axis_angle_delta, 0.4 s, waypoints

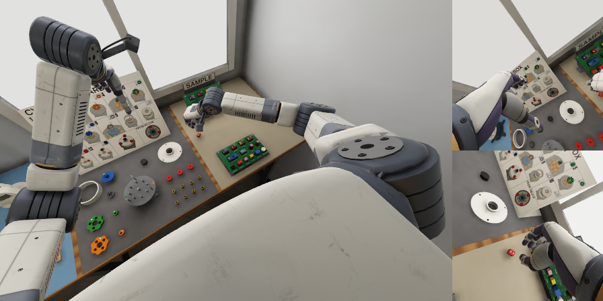R 598 -185 84, 10 -13 -99, 79 62 0, 21, tips 15 29 124, 24 64 125, 6 66 125, -10 40 66, -22 39 59. L 609 17 335, 0 0 -100, -100 0 0, 96, tips 15 12 123, 21 -106 124, 4 -106 125, -13 -107 122, -28 -104 102. Base. Camera 108 -36 688, 44 -27 -86, -53 -85 0

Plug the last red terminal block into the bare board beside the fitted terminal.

right position: 0.0 0.0 -1.0; rotation: 0.77 0.63 0.00 7.5; gripper: 2.4; thumb: 0.0 -0.2 0.0; index: 0.0 0.2 0.0; middle: 0.0 0.0 0.0; ring: 0.0 0.0 -0.1; little: 0.0 0.0 0.0
left position: 0.0 0.0 0.0
base: 0.0 -0.1 0.0
